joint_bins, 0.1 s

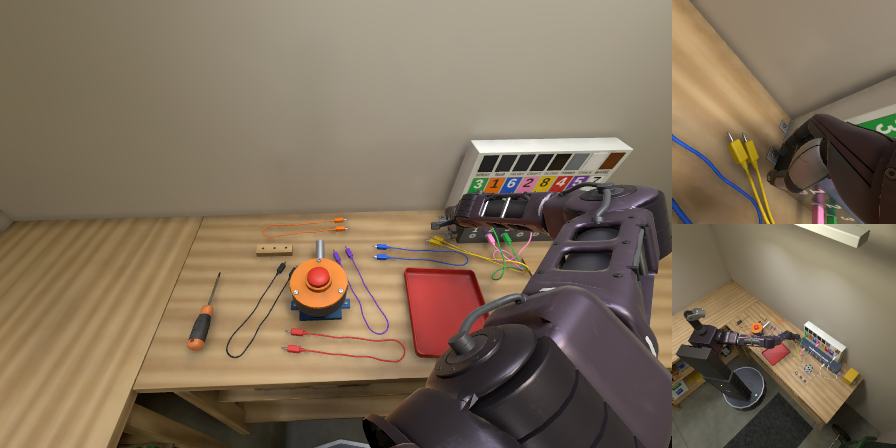R joints 20 86 -61 75 45 -30 64, 345 -635 43, -14 -16 -98, 76 -65 0, 13, tips 13 21 105, 13 57 105, 6 36 62, -8 33 55, -18 32 50. Torso joints 760. Base. Head -37 46. Camera 115 -51 632, 56 -42 -72, -60 -80 0

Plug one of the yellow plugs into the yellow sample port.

128 128 128 128 128 128 128 40 128 128 128 128 128 128 128 128 128 128 128 128 128 128 128 128 128 128 128 128 128
